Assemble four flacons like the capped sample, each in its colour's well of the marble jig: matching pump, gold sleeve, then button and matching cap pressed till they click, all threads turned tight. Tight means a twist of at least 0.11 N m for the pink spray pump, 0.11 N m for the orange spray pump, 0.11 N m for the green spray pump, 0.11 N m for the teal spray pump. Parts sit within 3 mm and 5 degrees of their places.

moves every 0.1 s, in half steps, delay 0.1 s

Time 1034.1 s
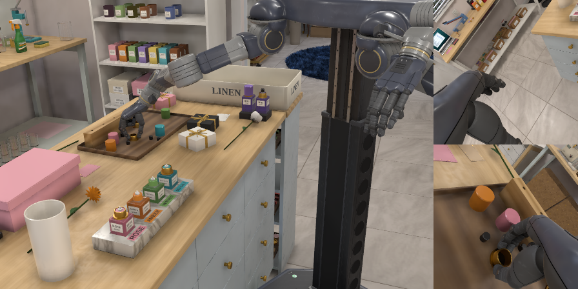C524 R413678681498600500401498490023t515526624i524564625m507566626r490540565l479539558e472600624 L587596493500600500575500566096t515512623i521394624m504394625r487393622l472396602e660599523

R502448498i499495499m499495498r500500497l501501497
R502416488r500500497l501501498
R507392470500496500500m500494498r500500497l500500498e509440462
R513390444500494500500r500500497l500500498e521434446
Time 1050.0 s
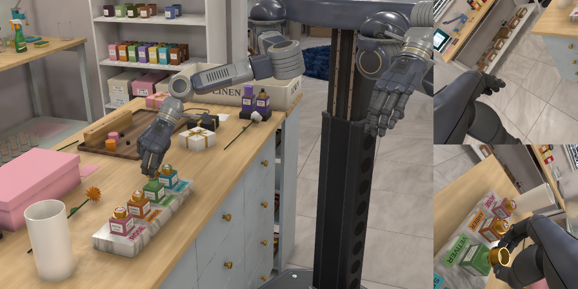C524 R450651552473596508462497407023t515527624i524565625m507565625r490542556l478542551e544582578 L587596493500600500575500566096t515512623i521394624m504394625r487393622l472396602e660599523

R500512504
R502508502
R502506502
R502504502
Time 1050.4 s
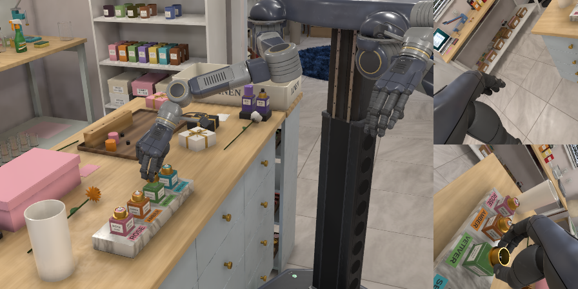C524 R450654552475597507462497408023t515527624i524565625m507565625r490542556l478542551e543584578 L587596493500600500575500566096t515512623i521394624m504394625r487393622l472396602e660599523

hold
hold
hold
R500508504
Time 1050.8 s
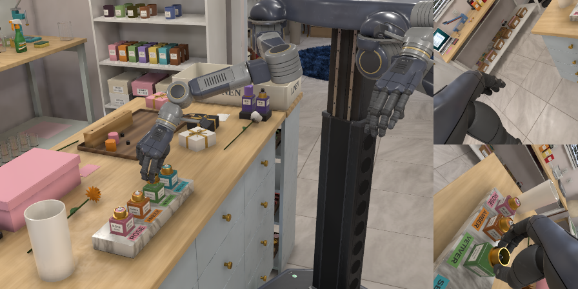C524 R450655552475597507462497408023t515527624i524565625m507565625r490542556l478542551e543585578 L587596493500600500575500566096t515512623i521394624m504394625r487393622l472396602e660599523

R500518502
R500518502
R500510502
R502504502
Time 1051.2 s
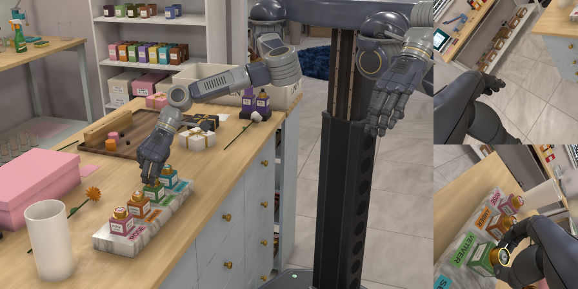C524 R450658552475596507462497408023t515527624i524565625m507565625r490542556l478542551e543587578 L587596493500600500575500566096t515512623i521394624m504394625r487393622l472396602e660599523

hold
hold
R500500504
Rt502510498i499495499m499494498r500501500
Rt501503499i500498499m500498499
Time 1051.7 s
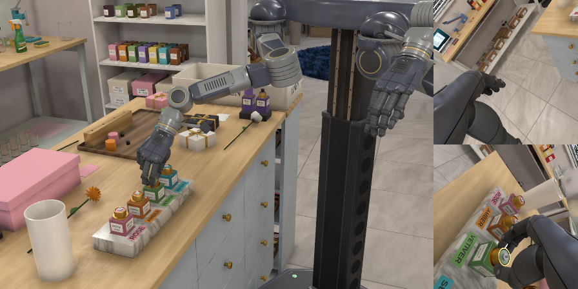C524 R450658552475596507462497408023t515527624i524565625m507565625r490542556l478542551e543587578 L587596493500600500575500566096t515512623i521394624m504394625r487393622l472396602e660599523

R500498502t500499500i500501500m500501500r500499500
R500494502t500498500i500502500m501502500r500499500
R500490504t500497500i500504500m500504500e498490500
R502478504t500496500i500504500m500504500e498480498
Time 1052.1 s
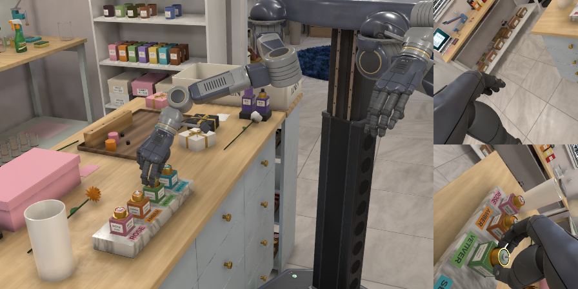C524 R450658552475597507462497408026t515525624i524566625m507566625r490542556l478542551e543587578 L587596493500600500575500566096t515512623i521394624m504394625r487393622l472396602e660599523

R500466504t500495500i500506500m500506500r500499504l501498502
R500456504t500497500m500505500l500499502
R500450502t500499500r500499507l501498505
R502470504l500499503
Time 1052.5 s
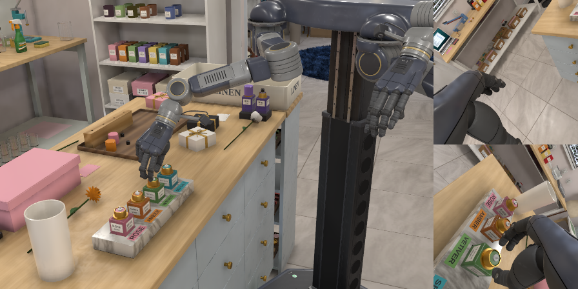C524 R450651552475596507462497408037t515520624i524572625m507572625r490540559l478541553e543583578 L587596492500600500575500566096t515512623i521394624m504394625r487393622l472396602e660600522

R500490504r500500504
Rr500500502l500500502
Rr500500502
hold
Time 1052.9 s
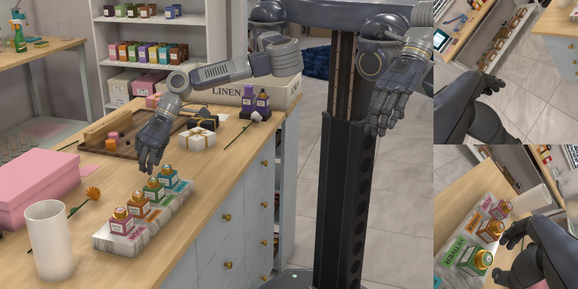C524 R450647552475597507462497408038t515520624i524573625m507573625r490540564l478539556e544581578 L587596493500600500575500566096t515512623i521394624m504394625r487393622l472396602e660600522

Rl500500502
Rt500499501i499502501m499499500
Rt500492502i498510502m499491496
Rt500481501i495521501m498478480
Rt500473499i495527499m500472461l501500500
